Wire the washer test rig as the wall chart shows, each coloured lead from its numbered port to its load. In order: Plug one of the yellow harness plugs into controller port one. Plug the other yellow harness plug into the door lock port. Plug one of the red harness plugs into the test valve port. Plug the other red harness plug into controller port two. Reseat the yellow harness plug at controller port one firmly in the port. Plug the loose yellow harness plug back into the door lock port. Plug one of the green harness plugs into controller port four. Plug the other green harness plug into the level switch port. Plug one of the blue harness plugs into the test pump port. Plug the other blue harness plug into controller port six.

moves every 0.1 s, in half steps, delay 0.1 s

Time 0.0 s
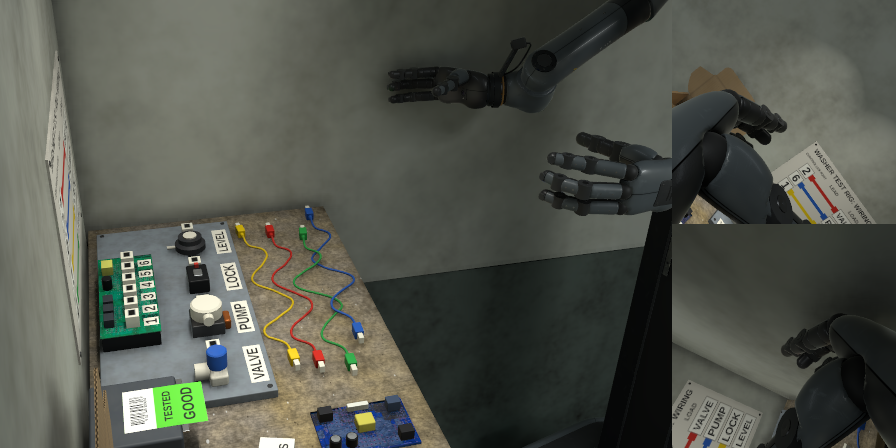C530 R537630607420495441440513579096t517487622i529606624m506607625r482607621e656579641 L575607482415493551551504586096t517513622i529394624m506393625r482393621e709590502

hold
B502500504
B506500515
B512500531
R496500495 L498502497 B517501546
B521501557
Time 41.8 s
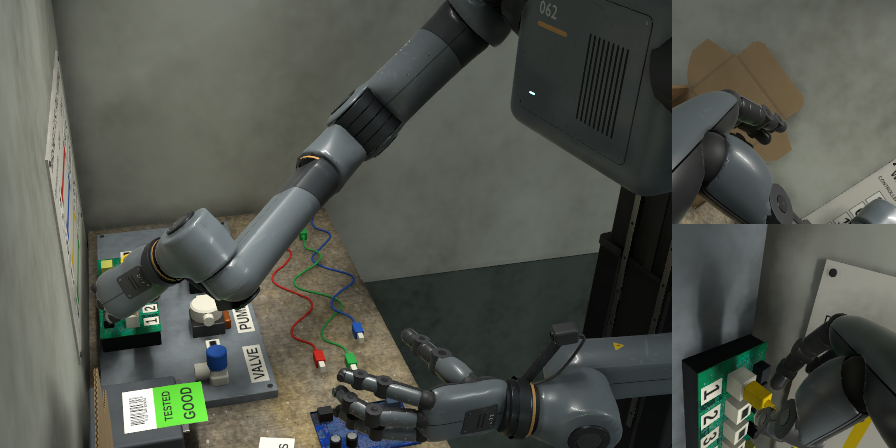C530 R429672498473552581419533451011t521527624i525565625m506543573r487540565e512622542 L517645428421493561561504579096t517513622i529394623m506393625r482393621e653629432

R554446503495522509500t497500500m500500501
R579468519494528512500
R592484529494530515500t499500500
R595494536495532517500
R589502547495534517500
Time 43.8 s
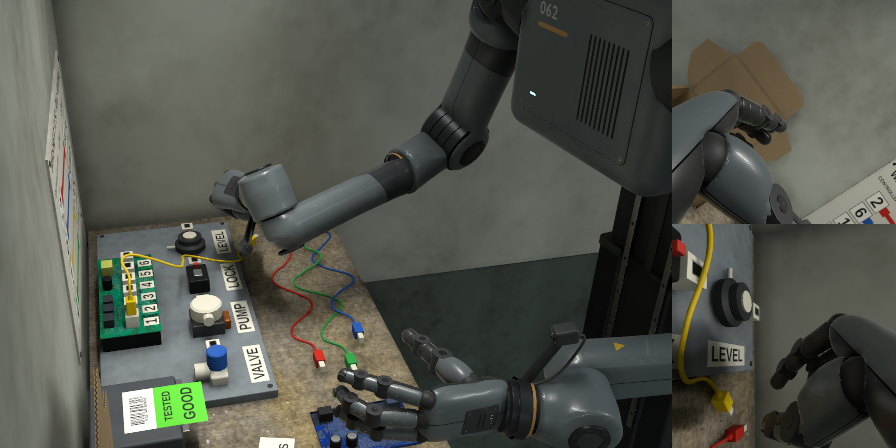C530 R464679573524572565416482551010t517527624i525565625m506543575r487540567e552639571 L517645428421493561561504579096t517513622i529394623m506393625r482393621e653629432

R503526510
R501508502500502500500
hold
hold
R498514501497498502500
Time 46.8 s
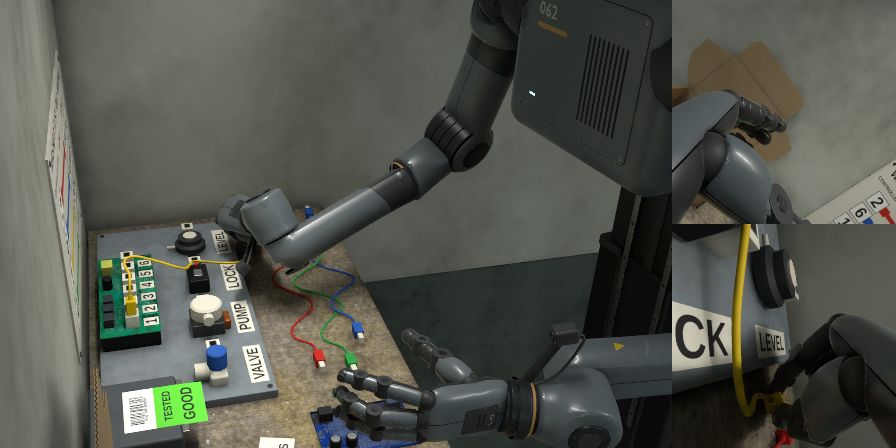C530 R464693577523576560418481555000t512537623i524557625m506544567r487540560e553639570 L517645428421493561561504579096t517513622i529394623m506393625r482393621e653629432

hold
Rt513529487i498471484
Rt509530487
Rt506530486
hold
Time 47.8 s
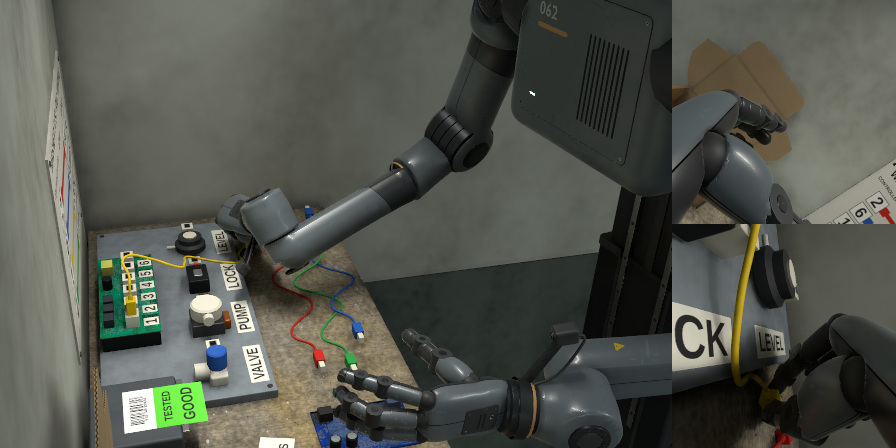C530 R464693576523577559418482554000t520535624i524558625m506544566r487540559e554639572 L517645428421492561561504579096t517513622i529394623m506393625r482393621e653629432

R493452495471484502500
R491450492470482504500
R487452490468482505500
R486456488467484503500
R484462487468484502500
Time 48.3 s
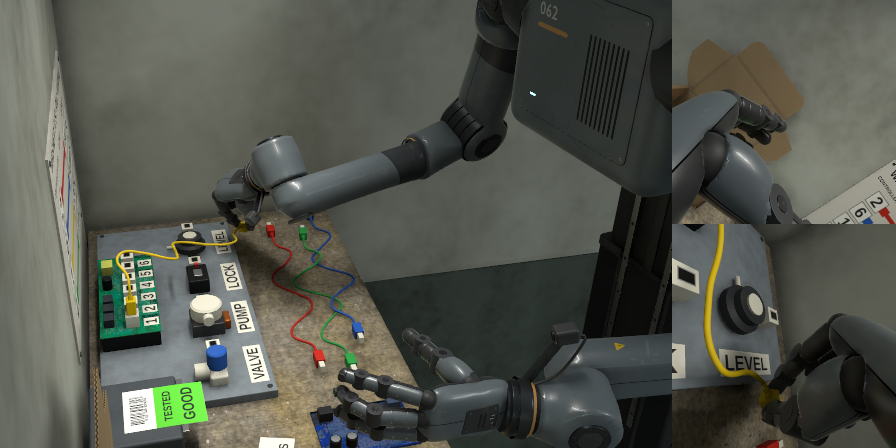C530 R461681573512592537410494544000t520535624i524558625m506544566r487540559e561637579 L517645428421492561561504579096t517513622i529394623m506393625r482393621e653629432

R483464485467482503500
R483466485467482503500
R480466485467482503500
R478468482467482503500
R478472482467484503500
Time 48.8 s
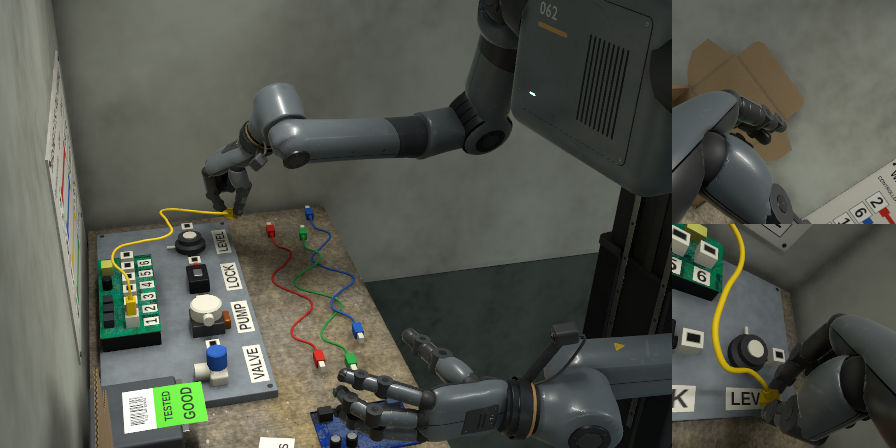C530 R456671568506599508404504527000t520535624i524558625m506544566r487540559e562636582 L517645428421492561561504579096t517513622i529394623m506393625r482393621e653629432

R478474482467484503500
R479476481467482503500e487492513
R478478479467482503500
R475484479467482503500
R474492477467482503500
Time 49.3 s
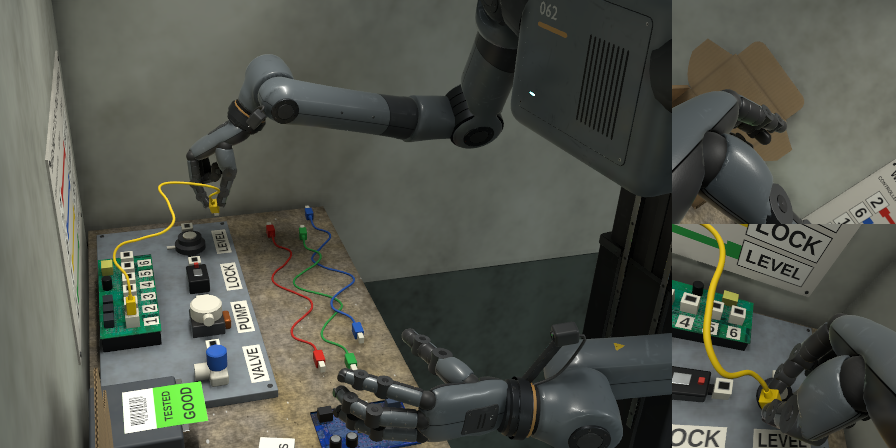C530 R450664561505597478401507509000t520535624i524558625m506544566r487540559e558634584 L517645428421492561561504579096t517513622i529394623m506393625r482393621e653629432

R473498476467484503500
R475510479468484502500
R478522482467482503500
R484540487467482503500
R489554493470484504500
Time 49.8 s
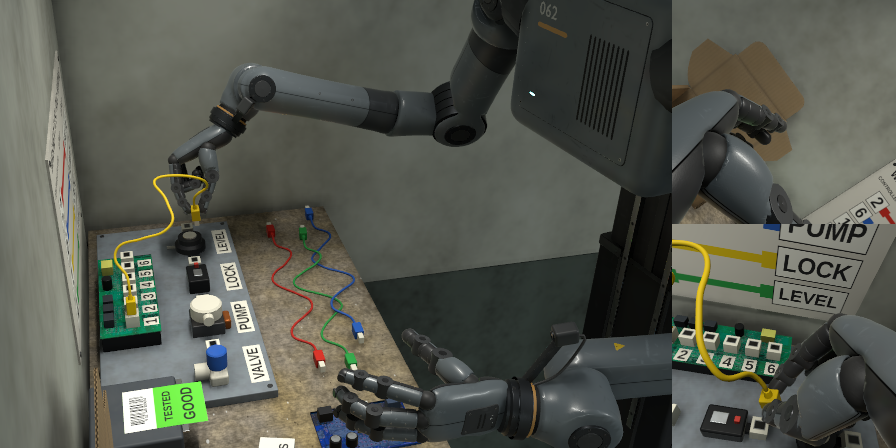C530 R443667554509586450401504489000t520535624i524558625m506544566r487540559e551634583 L517645428421493561561504579096t517513622i529394623m506393625r482393621e653629432

R493558498473486504500
R496550498477488503500
R498528497487494500500
R500508500
hold
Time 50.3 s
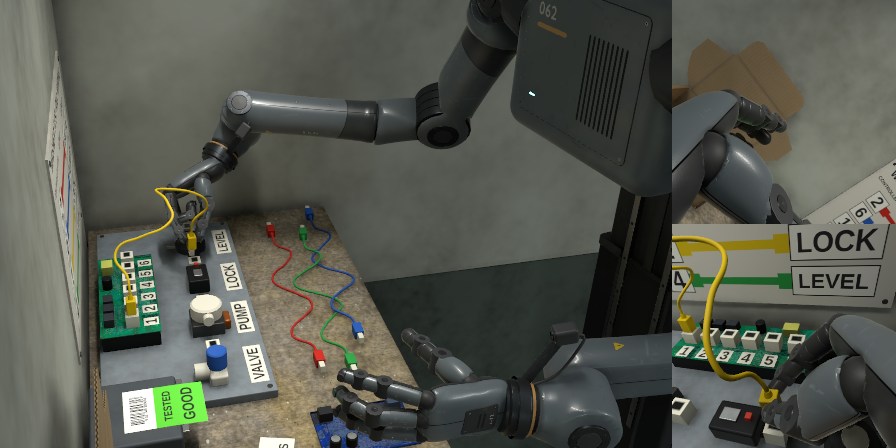C530 R442678553514575435402500479000t520535624i524558625m506544566r487540559e546634580 L517645428421493561561504579096t517513622i529394623m506393625r482393621e653629432

hold
hold
hold
hold
R504504502496510495500
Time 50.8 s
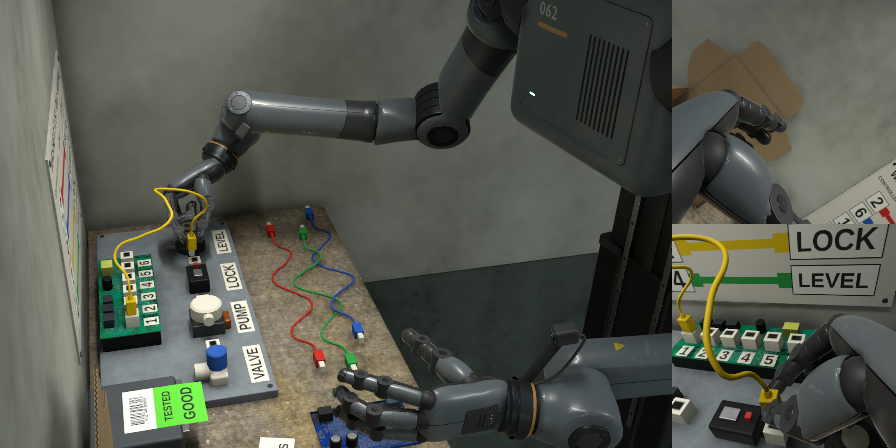C530 R442678553514575435402500479000t520535624i524558625m506544566r487540559e546634580 L517645428421493561561504579096t517513622i529394623m506393625r482393621e653629432

R505506503494518489500
R505508503497512492500
R503512500
R500514500
R500512500
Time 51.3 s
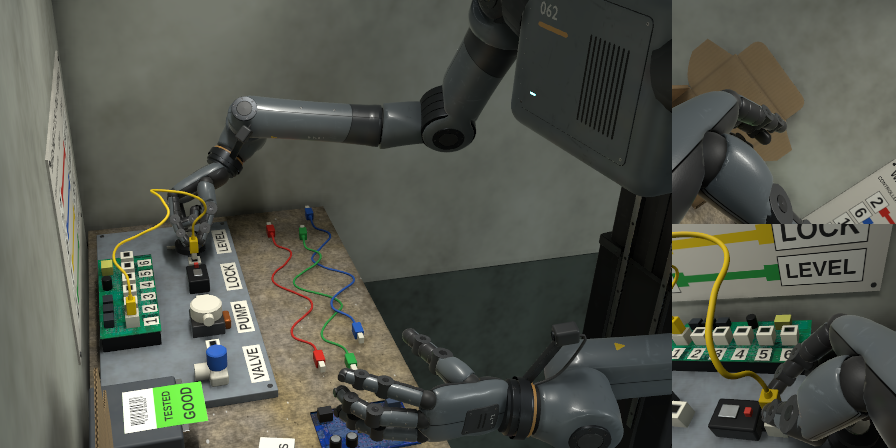C530 R443681553512573432401504487000t520535624i524558625m506544566r487540559e548635579 L517645428421493561561504579096t517513622i529394623m506393625r482393621e653629432

R500510500
R500508500
R500510500
R500510500
hold
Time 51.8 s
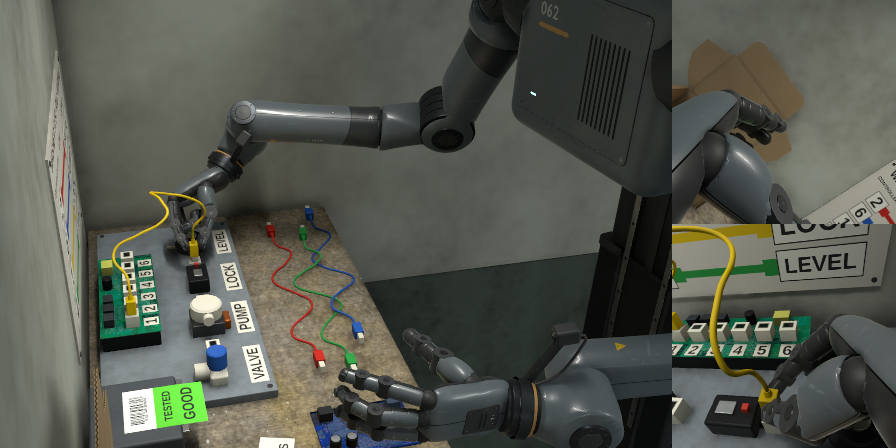C530 R443683553512573432401504487000t520535624i524558625m506544566r487540559e548635579 L517645428421492561561504579096t517513622i529394623m506393625r482393621e653629432

hold
hold
R502510499
R503516498
R504522499
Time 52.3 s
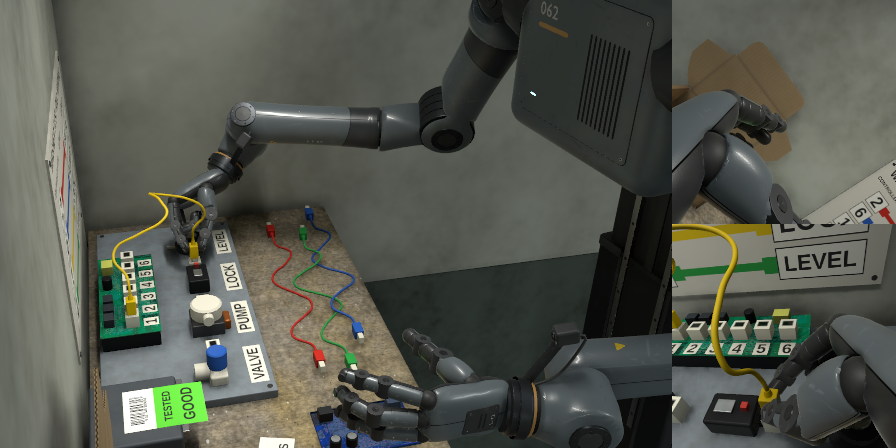C530 R443683553512573432401504487000t521535624i524558625m506544566r487540559e548635579 L517645428421492561561504579096t517513622i529394623m506393625r482393621e653629432

R506526498
R506528498
R505528496
R508528497
R508530497
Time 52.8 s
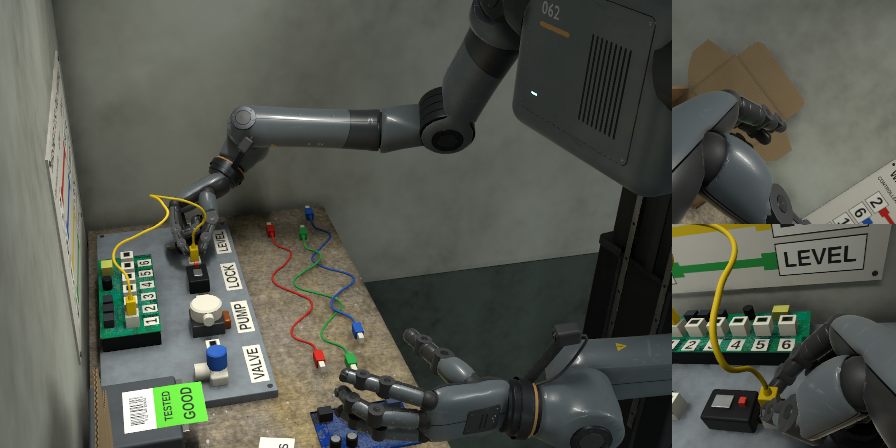C530 R443685553511572432401503487000t522536623i525559625m506544566r487540559e548635578 L518645428421492561561504579096t517513622i529394623m506393625r482393621e653629432

hold
R505524496
R500512497
R498498497
R496494498
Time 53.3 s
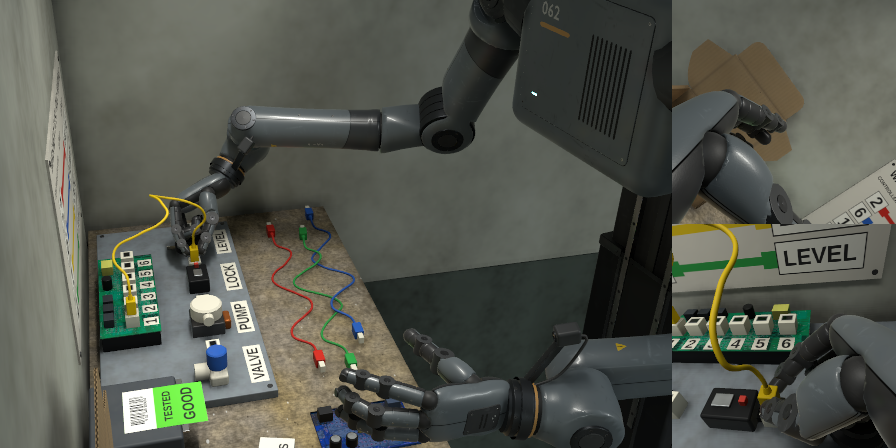C530 R443685553512573432401504487000t522536623i525560625m506544566r487540559e548635579 L517645428421492561561504579096t517513622i529394623m506393625r482393621e653629432

R497492500
R499492498
hold
hold
Rt504522491i498476489
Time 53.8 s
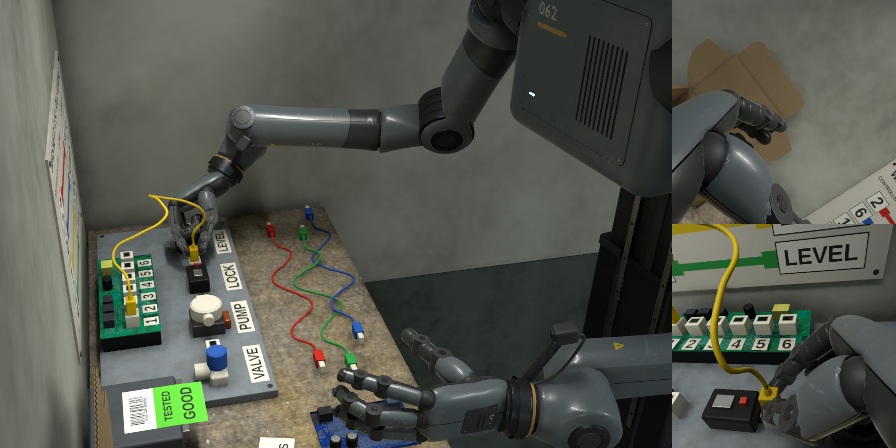C530 R443684553512573433401505487000t521536623i525559625m506544566r487540559e548635579 L517645428421493561561504579096t517513622i529394623m506393625r482393621e653629432

Rt501508497i499492497
Rt500499500i500501500
Rt500499500
Rt501499500i500502500
Rt501499500i500503500
Rt500495500i500506500m500500501r500500501
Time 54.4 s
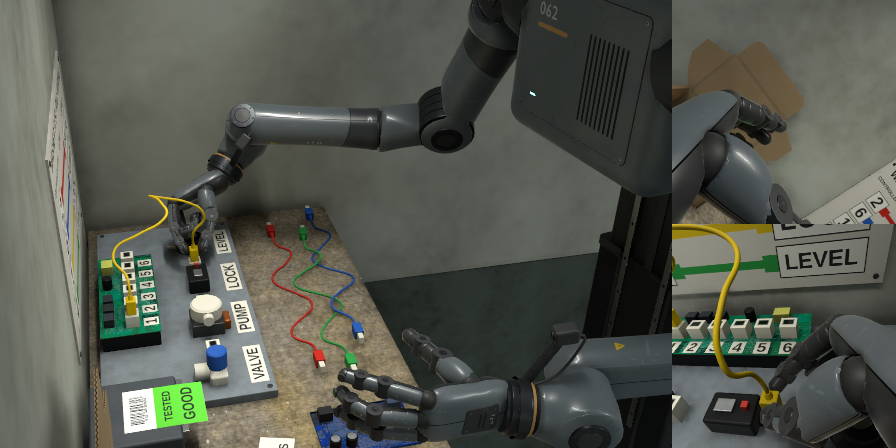C530 R442683553512573432401504487004t521532624i525562625m506544566r487540559e548635579 L517645428421492561561504579096t517513622i529394623m506393625r482393621e653629432

Rt498493500m500500505r500500504
Rt497494500i500503500m500500506r500500505
Rt497497500m500500506r500500505
Rt498500500m500500504r500500504
hold
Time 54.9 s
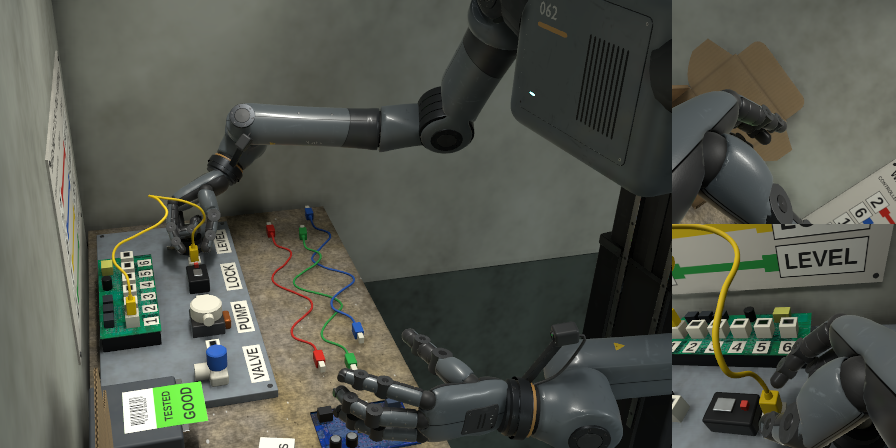C530 R442684553512573432401504487012t517526624i525566625m506543574r487540566e548635579 L517645428421492561561504579096t517513622i529394623m506393625r482393621e653629432

R500498500
R499486506
R499468508
R501446507
R505430503502502499500
R515426496
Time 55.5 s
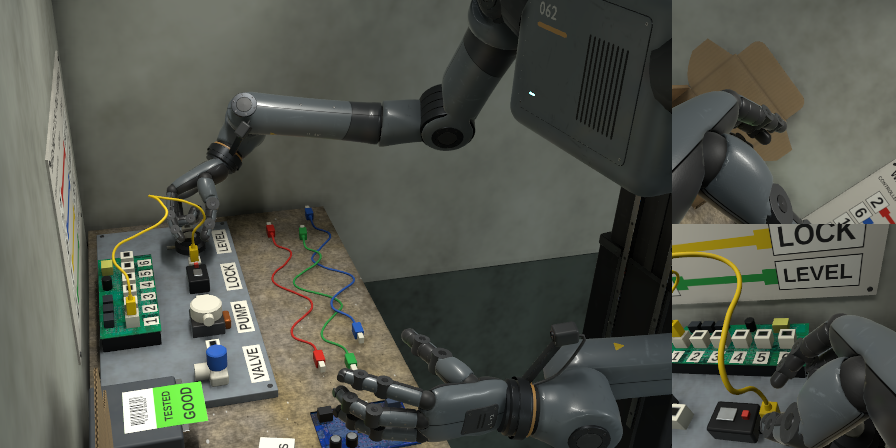C530 R443675555512573433401505487012t517527624i525566625m506543574r487540567e550634582 L517645428421493561561504579096t517513622i529394623m506393625r482393621e653629432

R527428486502502499500
R550448470
R569472455502502499500
R577494446503502498500
R577508439
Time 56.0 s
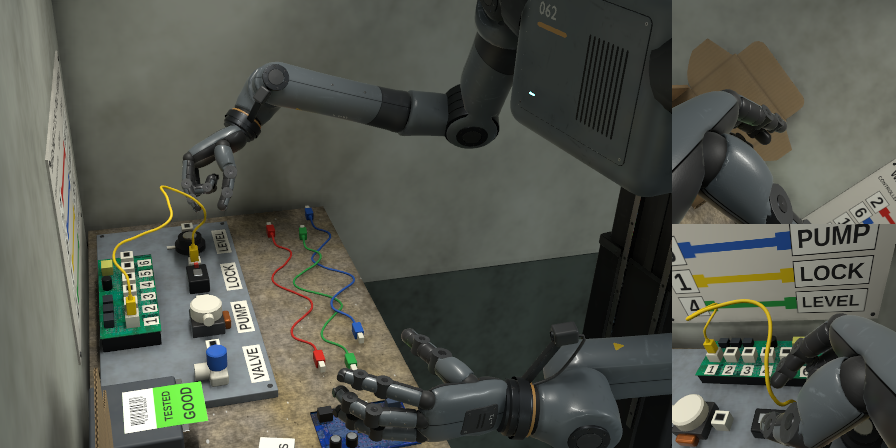C530 R455661547511575434401506490012t517527624i525566625m506543574r487540567e566635582 L517645428421492561561504579096t517513622i529394623m506393625r482393621e653629432

R571518436502500499500
R567524434503500498500e567508462
R566530432503502498500
R562530430e559496478
R559532430502500499500e550488499
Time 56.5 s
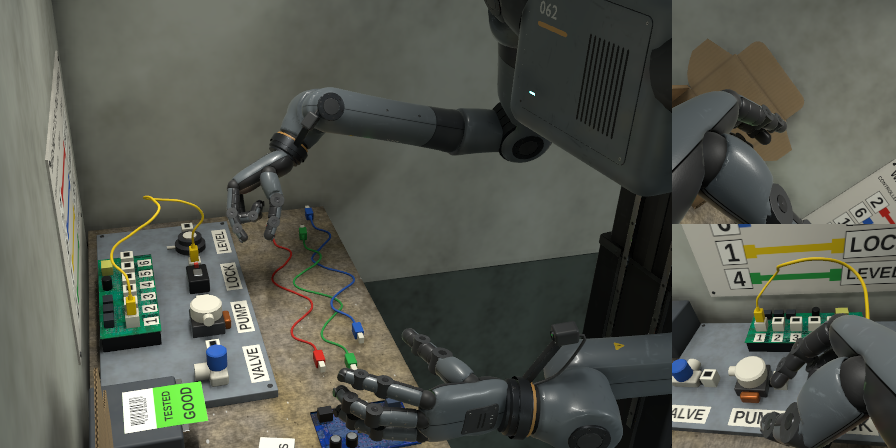C530 R475667529511576436401507492012t517527624i525566625m506543574r487540567e585637574 L517645428421492561561504579096t517513622i529394623m506393625r482393621e653629432

R558534431503502498500e542484508
R555536434503502498500e535484508
R553536438e530488502
R548540444502502499500e524490501
R541544452e519494495
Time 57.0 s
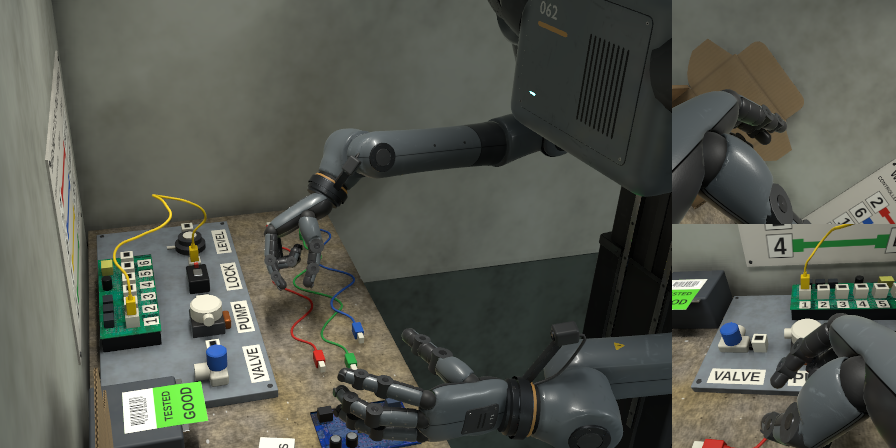C530 R491677511511578438401509494012t517527624i525566625m506543574r487540567e594633575 L517645428421493561561504579096t517513622i529394623m506393625r482393621e653629432

R528544470502500499500e508496497
R513540484e502500499
R505524493e499502498
R502508499e502500499
hold
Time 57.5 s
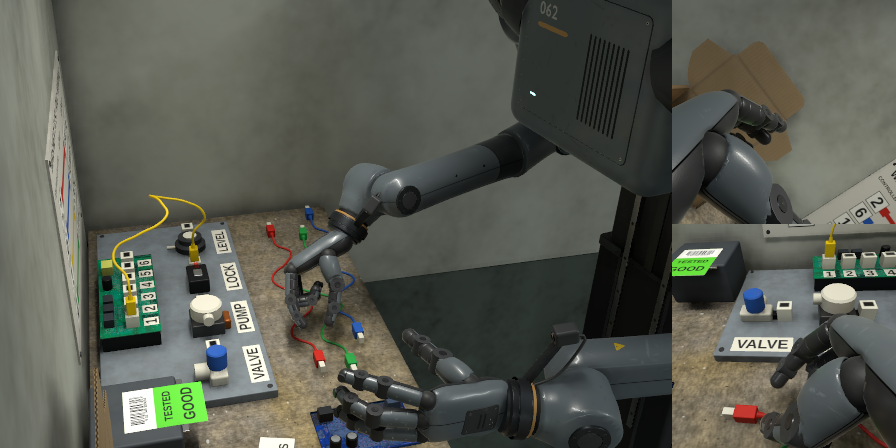C530 R496686505511578439401510494012t517527624i525566625m506543574r487540567e595633574 L517645428421493561561504579096t517513622i529394623m506393625r482393621e653629432

hold
R502510486e493504501
R503520472502500499500e487506500
R505528468e490508490
R505530471e490508490
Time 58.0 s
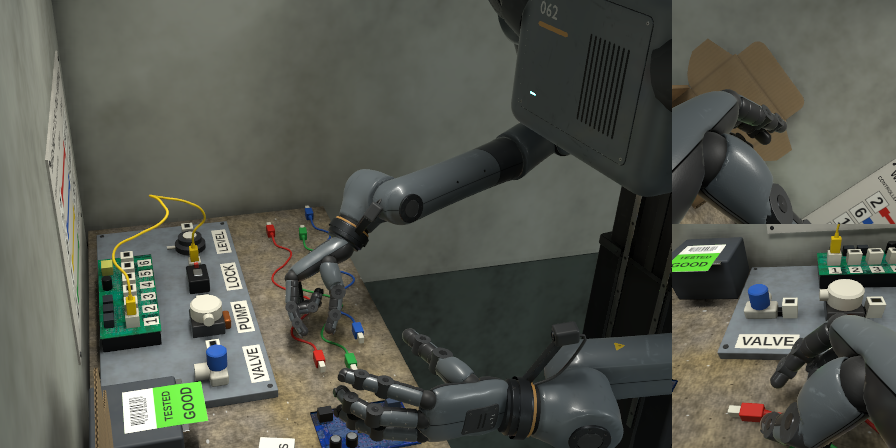C530 R497689502512579439401510495012t517527624i525566625m506543574r487540567e593634574 L517645428421493561561504579096t517513622i529394623m506393625r482393621e653629432

R505528481e489506499
R504522492501500502500e491502505
R502512499
hold
hold
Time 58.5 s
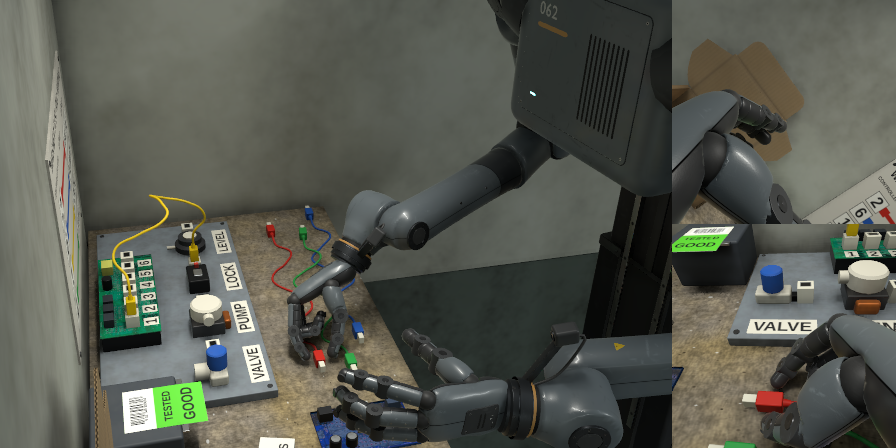C530 R497695498511579440401510495012t517527624i525566625m506543574r487540567e591635574 L517645428421493561561504579096t517513622i529394623m506393625r482393621e653629432

hold
Rt499506500i499493500
R500500500
Ri500493500
Rt500505500i499493500
Rt500505500i499493500
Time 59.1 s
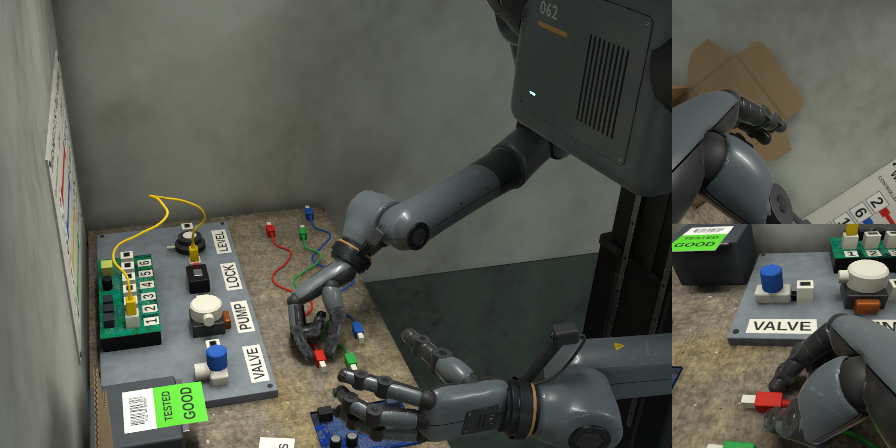C530 R497695498511579440401510495003t516532624i525559626m506543574r487540567e591635574 L517645428421493561561504579096t517513622i529394623m506393625r482393621e653629432

Rt501505499i500493498
Rt502516494i498483492m500500498r500500498
Rt504527488i498474485m500500497r500500497
Rt505531486i498472484
Ri498471484m500500497r500500497
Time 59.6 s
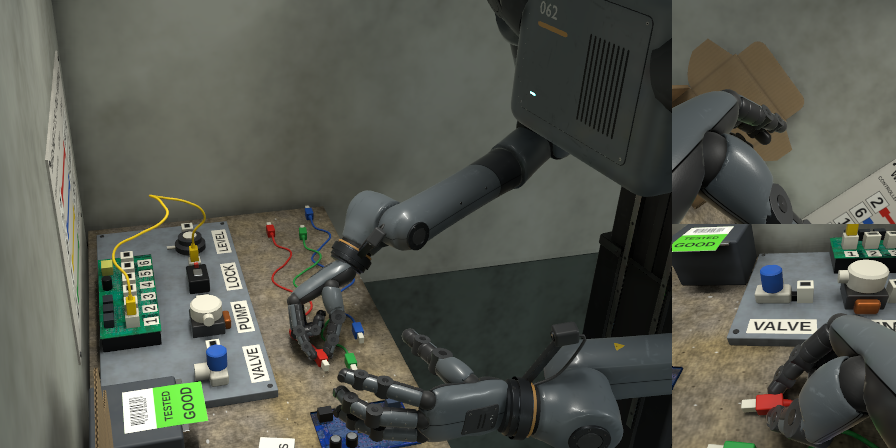C530 R497695498511579440401510495000t513535623i524556625m506543572r487540564e591635574 L517645428421492561561504579096t517513622i529394623m506393625r482393621e653629432

Rm500500497r500500497
Rt509529488m500500497
Rt510529488m500500497r500500497
Rt516528488
hold
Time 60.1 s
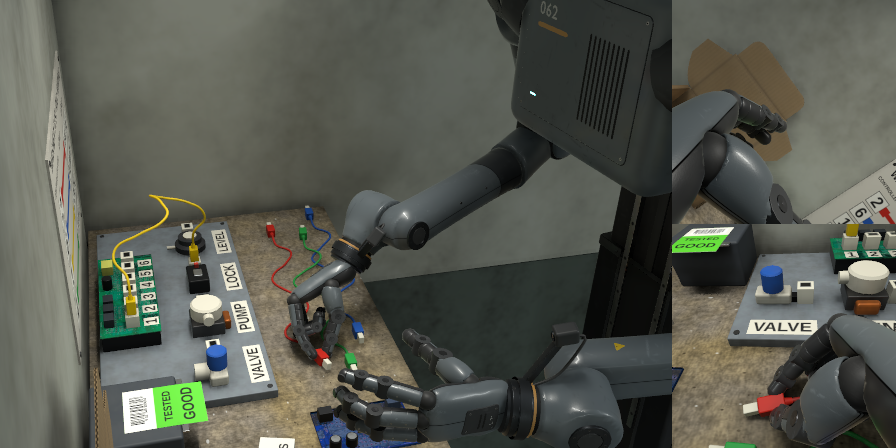C530 R497695498511579440401510495000t513535623i524556625m506543568r487540560e591635574 L517645428421492561561504579096t517513622i529394623m506393625r482393621e653629432

hold
Rt513529487
Rt511529487
hold
hold
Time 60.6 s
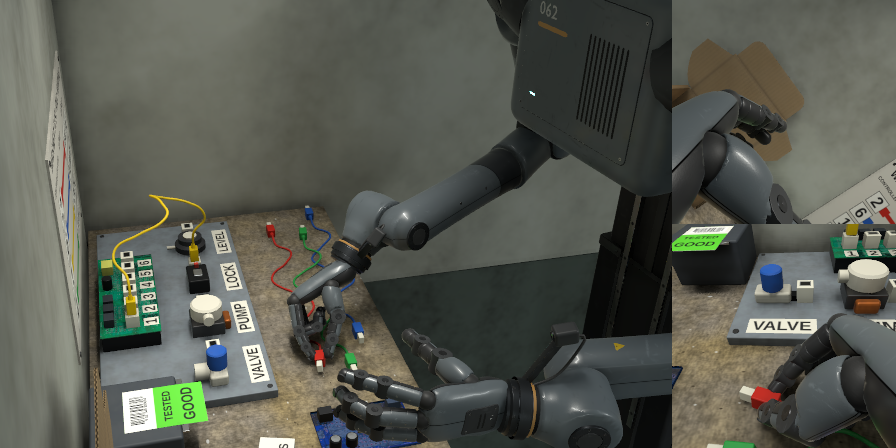C530 R497695498511579440401510495001t526533624i524557625m506543567r487540559e591635574 L517645428421492561561504579096t517513622i529394623m506393625r482393621e653629432

hold
hold
hold
R496482498511496501500
R492464496522492503500
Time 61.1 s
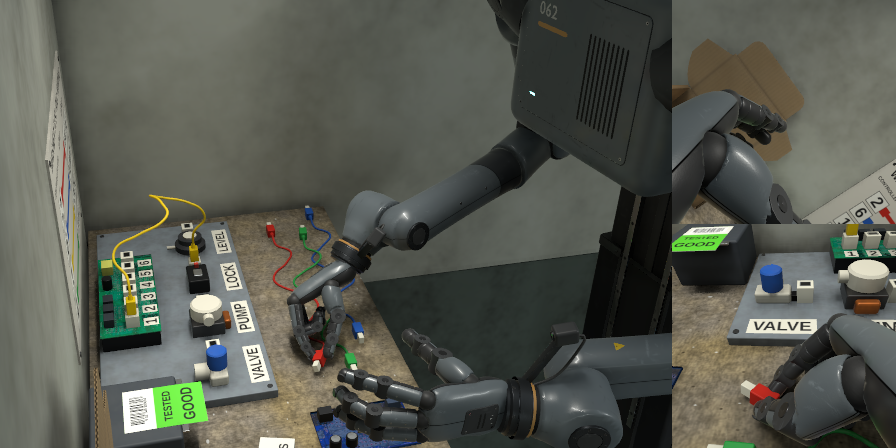C530 R497693498511581443401510494001t528533624i524557625m506543567r487540559e591635573 L517645428421493561561504579096t517513622i529394623m506393625r482393621e653629432

R487456493528488506500
R484454492532488508500
R481456492533488507500
R478458492532488505500
R475462492533488507500
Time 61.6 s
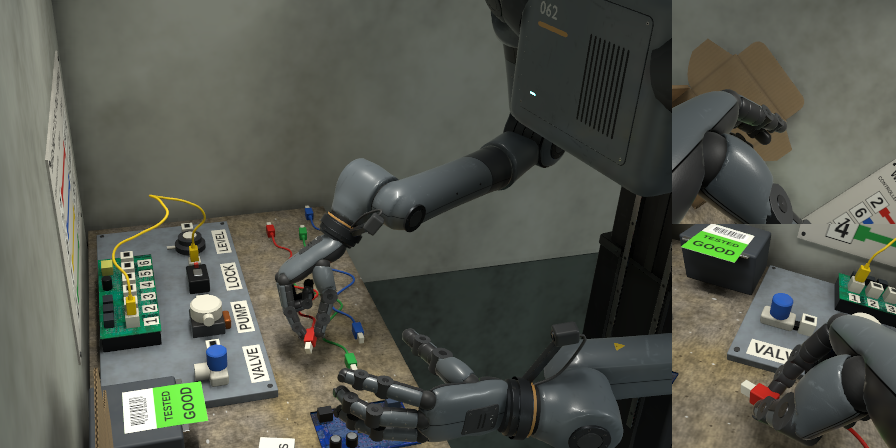C530 R492682497511595470401506485001t528533624i524557625m506543567r487540559e583638570 L517645428421492561561504579096t517513622i529394623m506393625r482393621e653629432

R474466490535488505500
R471468490535488505500
R468470489533486507500
R467472491533488507500
R468474489532488505500
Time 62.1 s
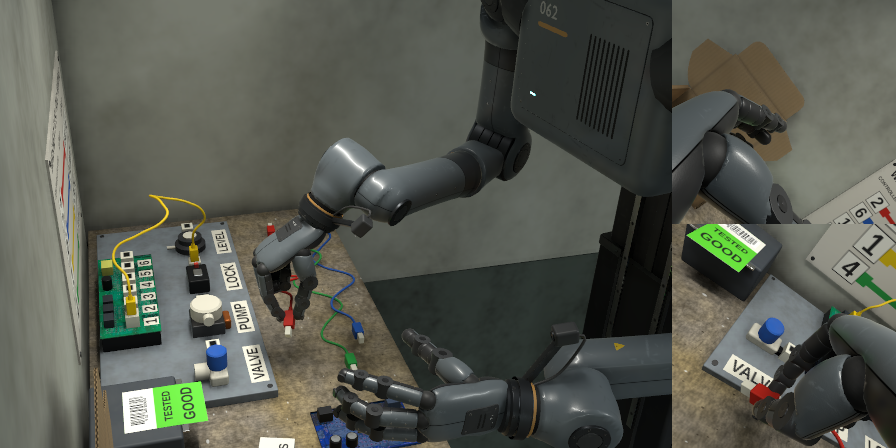C530 R484673496505600503403506476001t528533624i524557625m506543567r487540559e565642565 L517645428421493561561504579096t517513622i529394623m506393625r482393621e653629432

R467474488532488505500
R466476489533488507500
R466480489533488507500
R467480491533488507500
R465482492533488507500
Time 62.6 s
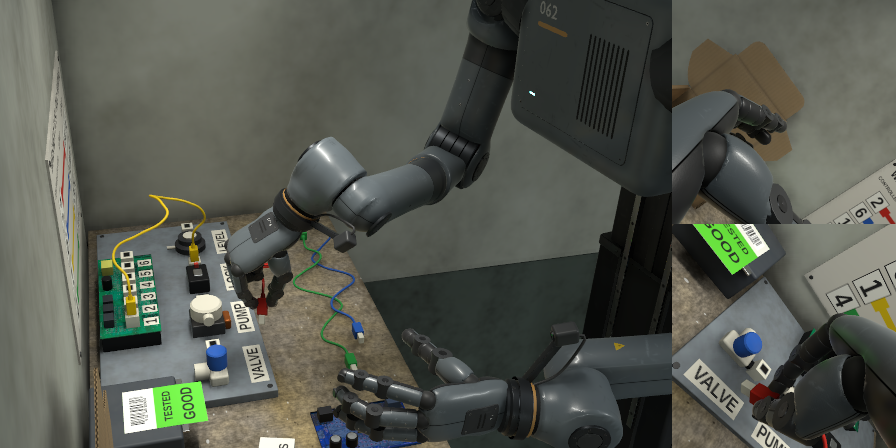C530 R475667494497594535406509467001t528533624i524557625m506543567r487540559e548641557 L517645428421493561561504579096t517513622i529394623m506393625r482393621e653629432

R464484490532486505500e440484479
R464488490532488505500e443482479
R464492490532488508500
R464502490532488508500
R467514491532488505500
